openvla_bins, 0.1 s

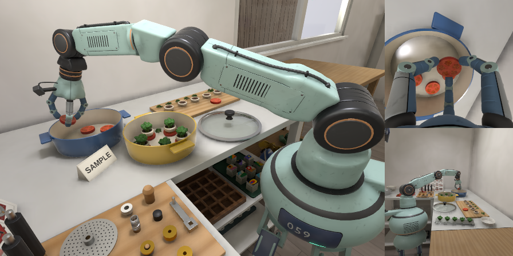R -424 -34 709, -33 82 46, -45 -57 69, 45, tips 0 -30 146, 27 15 146, -26 16 146. Base. Camera 395, -4 -87 -48

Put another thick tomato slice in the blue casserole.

127 133 131 128 129 127 55 128 128 128 128 128 128 128 128 128 128 128 128
